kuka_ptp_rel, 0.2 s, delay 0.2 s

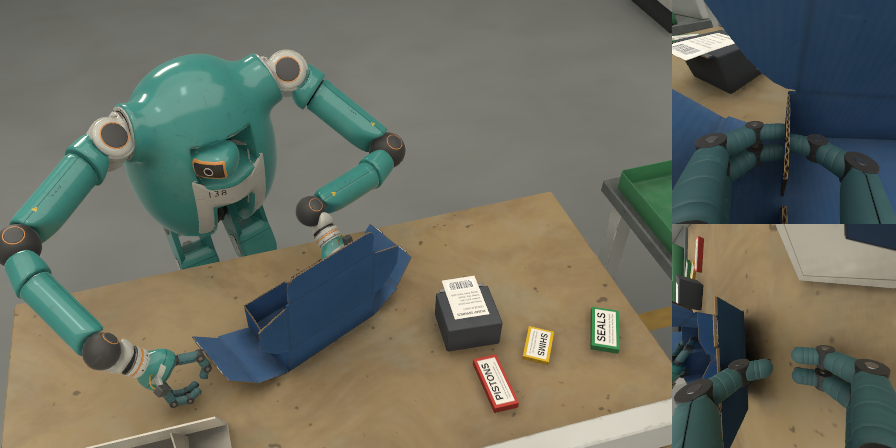R joints 64 76 -65 78 135 -51 86, 558 -307 886, 27 65 -71, 6 -74 -66, 17, tips 0 -19 129, 12 15 130, -12 15 130. L joints 59 40 -61 114 0 -85 172, 568 106 896, 87 5 -50, 6 -100 1, 0, tips 0 9 129, 12 -5 130, -12 -5 130. Torso joints 466. Base. Camera 1487 -505 2180, -62 37 -69, 55 83 -5

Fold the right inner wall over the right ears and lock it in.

R: PTP_REL {A1 0.39, A2 -0.23, A3 -0.27, A4 0.72, A5 -0.58, A6 0.65, A7 1.01}
R: GRIP(18.0)
R: SET_thumb({thumb_x 0.0, thumb_y -2.7, thumb_z 2.2})
R: SET_index({index_x 0.0, index_y 3.9, index_z 1.0})
R: SET_middle({middle_x 0.0, middle_y 3.9, middle_z 1.0})
